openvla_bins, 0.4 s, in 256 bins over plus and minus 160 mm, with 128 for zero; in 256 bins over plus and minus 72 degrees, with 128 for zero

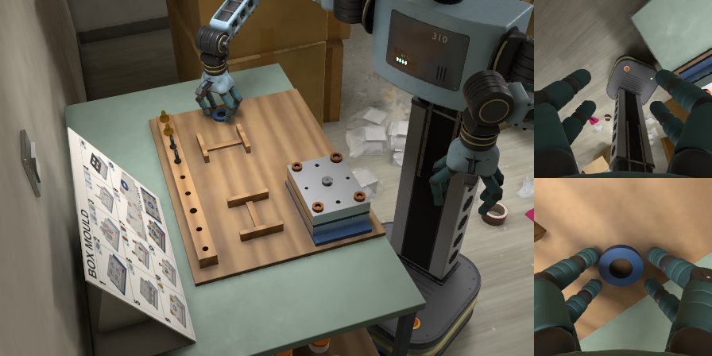R -130 -186 1682, 4 73 68, -89 -29 36, 46, tips 18 -31 131, 19 31 131, -19 31 131, -19 -31 131. L 356 35 1104, 4 73 69, -94 -21 27, 61, tips 19 39 131, 19 -39 131, -19 -38 131, -19 38 131. Base. Camera 1037, -4 -73 -68

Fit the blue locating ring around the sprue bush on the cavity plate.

128 129 128 128 128 128 90 128 133 128 128 123 128 128 123 128 128 133 128 128 128 128 128 128 128 140 128 128 128 128 128 128 128 128 128 128 128 128 128 128 128
